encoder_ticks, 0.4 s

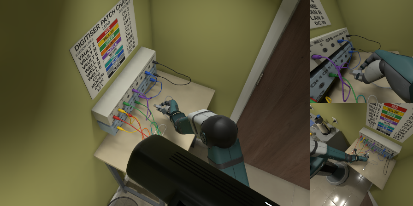R joints -46 38 114 -31 69, 480 484 1023, 0 80 -60, 100 -4 -6, 2, tips 15 35 125, 16 58 126, 7 45 63. Torso joints 713. Base. Camera -99 179 2004, 50 29 -82, 45 -89 -4
1528,2484,3344,1690,2831,2,15,35,125,16,58,126,7,45,63,713,0,0,2048

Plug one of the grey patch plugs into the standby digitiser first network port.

1528,2484,3345,1690,2831,0,17,51,120,18,43,120,7,45,63,713,0,0,2048
